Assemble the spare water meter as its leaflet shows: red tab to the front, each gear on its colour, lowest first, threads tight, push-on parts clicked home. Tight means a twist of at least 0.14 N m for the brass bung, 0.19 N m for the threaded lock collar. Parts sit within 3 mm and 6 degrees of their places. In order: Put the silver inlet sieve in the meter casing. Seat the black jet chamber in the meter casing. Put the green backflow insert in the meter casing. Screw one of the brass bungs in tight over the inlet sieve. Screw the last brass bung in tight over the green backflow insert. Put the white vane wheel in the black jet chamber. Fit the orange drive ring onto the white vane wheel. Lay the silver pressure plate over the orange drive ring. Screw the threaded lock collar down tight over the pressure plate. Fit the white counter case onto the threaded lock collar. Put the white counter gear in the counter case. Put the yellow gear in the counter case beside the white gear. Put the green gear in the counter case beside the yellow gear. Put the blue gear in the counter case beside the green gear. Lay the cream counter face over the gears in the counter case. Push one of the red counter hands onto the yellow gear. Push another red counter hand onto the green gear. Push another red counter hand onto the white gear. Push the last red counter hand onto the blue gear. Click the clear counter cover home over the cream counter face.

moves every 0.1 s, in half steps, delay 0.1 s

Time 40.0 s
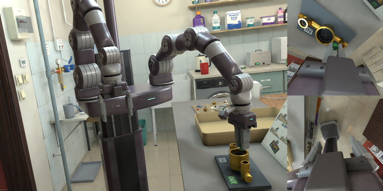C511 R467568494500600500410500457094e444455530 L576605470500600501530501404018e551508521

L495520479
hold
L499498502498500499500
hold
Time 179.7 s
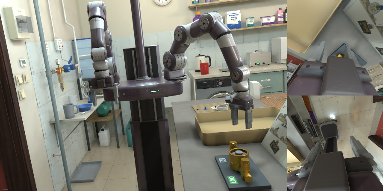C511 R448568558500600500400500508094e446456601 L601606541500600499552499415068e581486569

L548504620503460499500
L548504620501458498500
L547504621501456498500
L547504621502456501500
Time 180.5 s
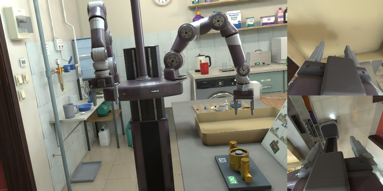C511 R449568558500600500400500508094e446456601 L623608592499600499593500462068e598486602

L547504621503458499500
L550502621503460499500
L550504621503462499500
L550504621503464499500
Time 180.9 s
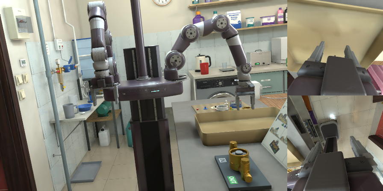C511 R449568558500600500400500508094e446456601 L635609617499600499600501492068e603490619

L548504620503466499500
L548504620503468499500
L548506620503470499500
L549508618503472499500
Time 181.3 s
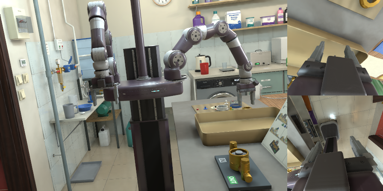C511 R449568558500600500400500508094e446456601 L646610642499600499599501517068e606498634

L549510618502476496500
L548516615502478496500
L544526606503482499500
L530536576503488499500
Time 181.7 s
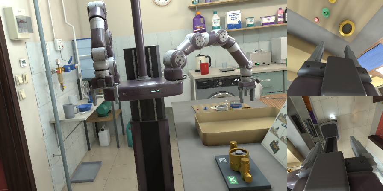C511 R449568558500600500400500508094e446456601 L657614667499600499594501534068e609513647

L515540544504492497500
L506526519
hold
L498498499501500498500
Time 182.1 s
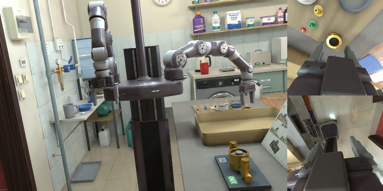C511 R449568558500600500400500508094e446456601 L660621676500600500592500539068e609522650

hold
L498500499
L496510500
L494522499
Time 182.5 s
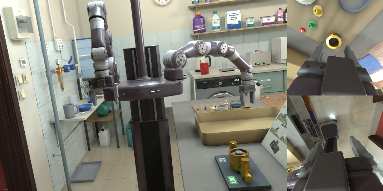C511 R449568558500600500400500508094e446456601 L660621676500600500592500539068e609523650

L491528500
L491526500
L494520499
L496514500
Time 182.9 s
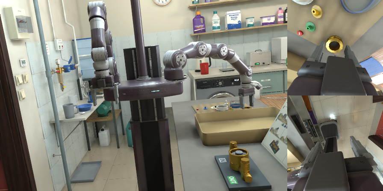C511 R449568558500600500400500508094e446456601 L659627676500600500592500539068e609527651

L496506498
L496502498
hold
L498498499500500500476
